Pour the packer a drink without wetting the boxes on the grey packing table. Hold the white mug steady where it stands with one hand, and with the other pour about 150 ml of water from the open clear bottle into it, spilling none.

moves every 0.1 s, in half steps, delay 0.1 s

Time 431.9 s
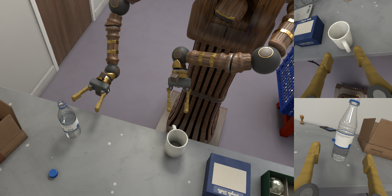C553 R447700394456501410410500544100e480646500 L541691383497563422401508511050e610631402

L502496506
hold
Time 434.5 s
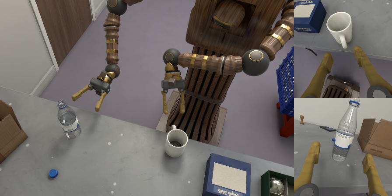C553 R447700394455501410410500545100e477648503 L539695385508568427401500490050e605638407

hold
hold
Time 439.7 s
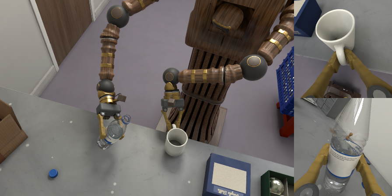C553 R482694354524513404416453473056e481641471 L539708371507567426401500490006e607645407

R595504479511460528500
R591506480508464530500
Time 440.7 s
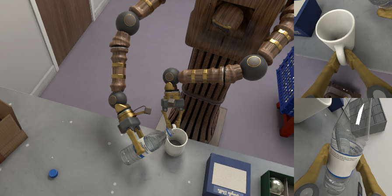C553 R511699343549530419467420450056e493637452 L539708371507567426401500490006e607645407

R517496496482490531500
R510494499485492526500
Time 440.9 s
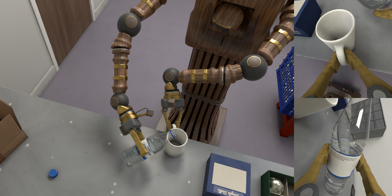C553 R512699341549530419477414454056e494637452 L539708371507567426401500490006e607645407

R508494503490494519500
R507494505493496511500
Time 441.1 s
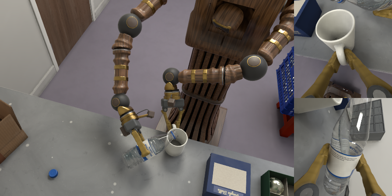C553 R513699341549531419483411457056e494637451 L539708371507567426401500490006e607645407

R505494509495498507500
hold
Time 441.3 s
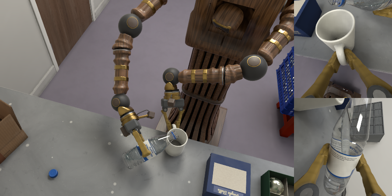C553 R513698340550531419486410458056e495637451 L539708371507567426401500490006e607645407

hold
hold
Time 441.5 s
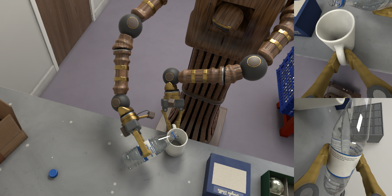C553 R513698340550530419486410458056e495638451 L539708371507567426401500490006e607645407

R503496510
hold
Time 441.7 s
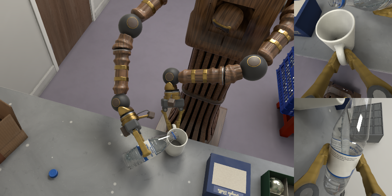C553 R513698340549530419486410458056e495638451 L539708371507567426401500490006e607645407

hold
R503494510500500503500
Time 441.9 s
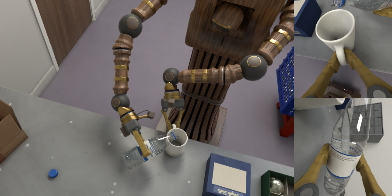C553 R513698340549530419486410458056e495638451 L539708371507567426401500490006e607645407

R504492507497500505500
R504488505493498511500
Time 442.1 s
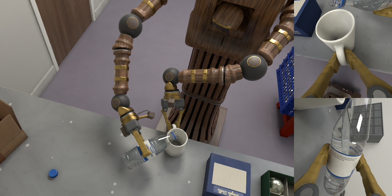C553 R513698340549530419487410458056e495638451 L539708371507567426401500490006e607645407

R503486503492496515500
R503484503490494519500
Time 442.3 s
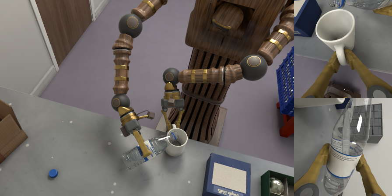C553 R513698340549530418490409460056e495637451 L539708371507567426401500490006e607645407

R503482503490494519500
R505482503490494516500
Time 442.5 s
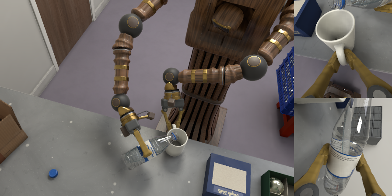C553 R513697339549531418496407462056e495637450 L539708371507567426401500490006e607645407

R507484505492496515500
R505486506493496511500
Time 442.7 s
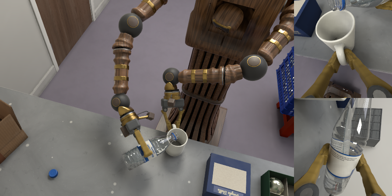C553 R513695338549531419502406466056e495636450 L539708371507567426401500490006e607645407

R504488507495498510500
R504490507495498507500
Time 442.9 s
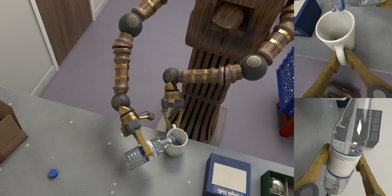C553 R513695338549531419504406467056e495636450 L539708371507567426401500490006e607645407

R505492509497498505500
R505492509497498505500
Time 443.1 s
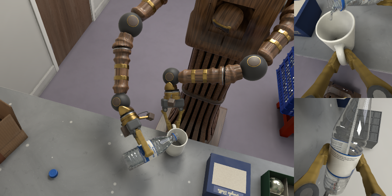C553 R513694338549531418506405468056e495635450 L539708371507567426401500490006e607645407

hold
R505494512498500504500
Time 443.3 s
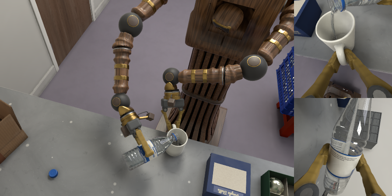C553 R513694337549531419508405469056e495635450 L539708371507567426401500490006e607645407

R505494512
R505494512498500501500
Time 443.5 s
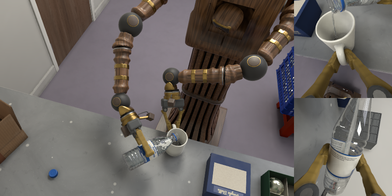C553 R514694337549531419509405469056e495635450 L539708371507567426401500490006e607645407

R503494510498500501500
hold
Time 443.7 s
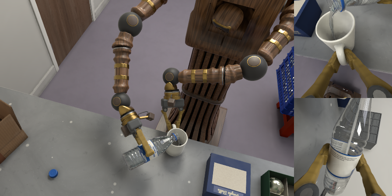C553 R514693337549531419509405470056e495635450 L539708371507567426401500490006e607645407

R503496510498500501500
hold
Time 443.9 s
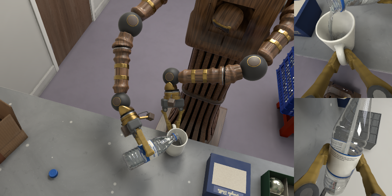C553 R514693337549531419510405470056e495635450 L539708371507567426401500490006e607645407

R503496510500500503500
hold
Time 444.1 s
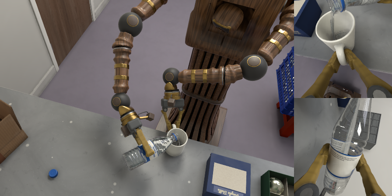C553 R514693337549530419510405470056e495635450 L539708371507567426401500490006e607645407

R503494510500500503500
R505494512498500501500
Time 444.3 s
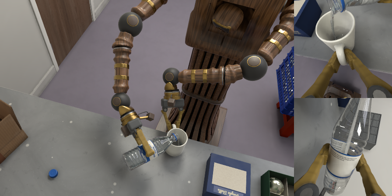C553 R514693337549531419511405470056e495635450 L539708371507567426401500490006e607645407

hold
hold
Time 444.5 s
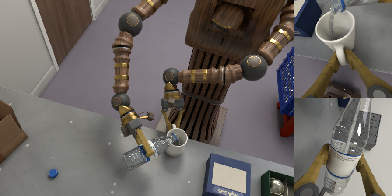C553 R514693337549531419512405471056e495635450 L539708371507567426401500490006e607645407

R503496510
R503496510498500501500
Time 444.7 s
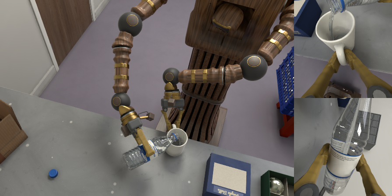C553 R514693337549531419512405471056e494635450 L539708371507567426401500490006e607645407

hold
hold
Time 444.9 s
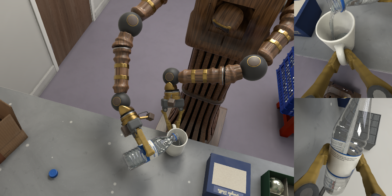C553 R514693337549531419512405472056e495635450 L539708371507567426401500490006e607645407

R503496510500500503500
hold
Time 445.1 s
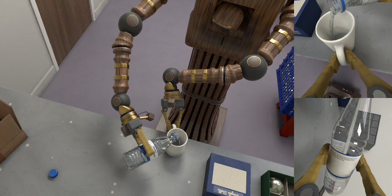C553 R514693337549530419512405472056e495635450 L539708371507567426401500490006e607645407

R505494509
hold
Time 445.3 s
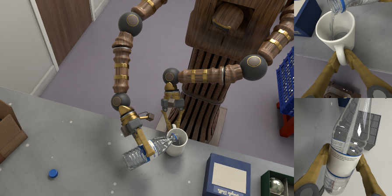C553 R514693337549531419513405472056e495635450 L539708371507567426401500490006e607645407

hold
R505496512498500501500
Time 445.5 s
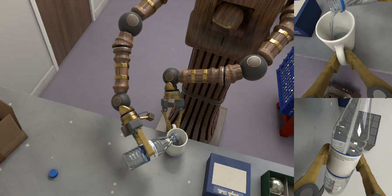C553 R514693337549531419513405472056e495634449 L539708371507567426401500490006e607645407

hold
hold
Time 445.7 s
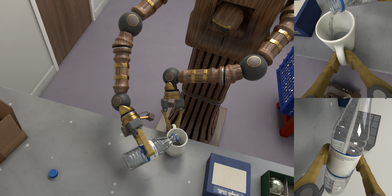C553 R514692337549531419514405472056e495634449 L539708371507567426401500490006e607645407

R503496510
hold
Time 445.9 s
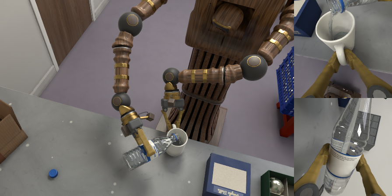C553 R514692337549531419514405473056e495635450 L539708371507567426401500490006e607645407

hold
hold
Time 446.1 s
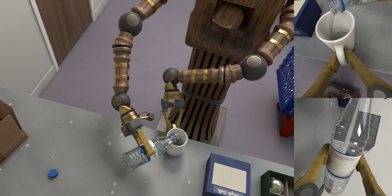C553 R514692337549531419514405473056e495635450 L539708371507567426401500490006e607645407

hold
R503494510498500501500
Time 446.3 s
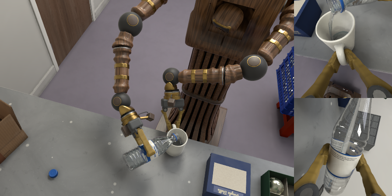C553 R514692337549531419514405473056e495635449 L539708371507567426401500490006e607645407

hold
R503494510498500504500
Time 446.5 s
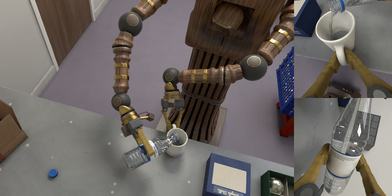C553 R514692337549531419514405473056e495635449 L539708371507567426401500490006e607645407

hold
R503494510
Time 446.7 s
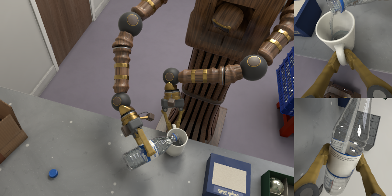C553 R514692337549531419515405473056e495634449 L539708371507567426401500490006e607645407

R505494512498500501500
hold
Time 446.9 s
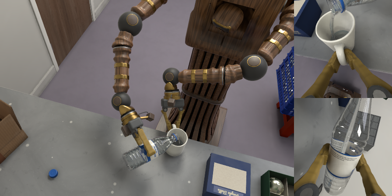C553 R514692337549531419516405474056e494634450 L539708371507567426401500490006e607645407

R505496512498500501500
R503496510500500503500
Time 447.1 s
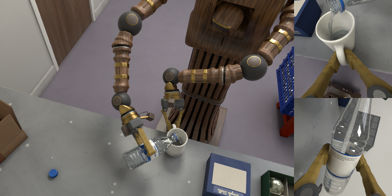C553 R514692337549531418516405474056e494634450 L539708371507567426401500490006e607645407

hold
hold
